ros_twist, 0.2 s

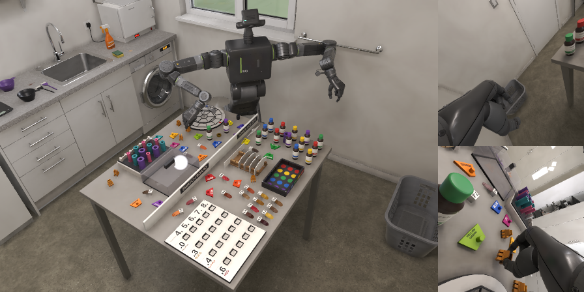R 313 -461 48, -18 -33 -92, 69 -71 12, 5, tips 15 32 124, 16 59 125, 6 45 63, -10 43 56, -22 41 51. L 376 458 156, 0 0 -100, -88 -48 0, 19, tips 15 -23 124, 15 -71 126, 6 -44 74, -10 -40 66, -22 -39 60. Base. Camera 2080 -460 1313, -77 8 -63, 15 99 -6

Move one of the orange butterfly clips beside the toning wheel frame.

right_twist: {linear: {x: 0.006, y: 0.001, z: -0.036}, angular: {x: 0.00, y: 0.00, z: 0.00}}
right_gripper: {position: 0.000}
right_thumb: {thumb_x: 0.000, thumb_y: 0.000, thumb_z: 0.000}
right_index: {index_x: 0.000, index_y: 0.000, index_z: 0.000}
right_middle: {middle_x: 0.000, middle_y: 0.000, middle_z: 0.000}
right_ring: {ring_x: 0.000, ring_y: 0.000, ring_z: 0.000}
right_little: {little_x: 0.000, little_y: 0.000, little_z: 0.000}
left_twist: {linear: {x: 0.000, y: 0.000, z: 0.000}, angular: {x: 0.00, y: 0.00, z: 0.00}}
left_gripper: {position: 0.020}
left_thumb: {thumb_x: 0.000, thumb_y: 0.000, thumb_z: 0.000}
left_index: {index_x: 0.000, index_y: 0.000, index_z: 0.000}
left_middle: {middle_x: 0.000, middle_y: 0.000, middle_z: 0.000}
left_ring: {ring_x: 0.000, ring_y: 0.000, ring_z: 0.000}
left_little: {little_x: 0.000, little_y: 0.000, little_z: 0.000}
cmd_vel: {linear: {x: 0.000, y: 0.000}, angular: {z: 0.00}}
